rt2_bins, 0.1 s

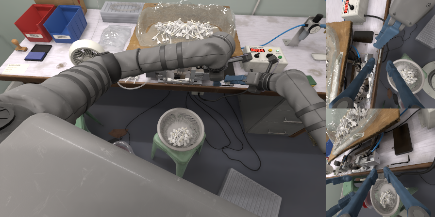R 669 -39 850, 40 65 -64, 44 -75 -49, 18. L 606 20 897, 48 -13 -87, -85 -32 -42, 35. Camera 82 29 1412, 47 22 -85, 42 -91 0

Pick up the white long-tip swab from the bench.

0 128 128 128 128 128 128 227 128 128 128 128 128 128 183
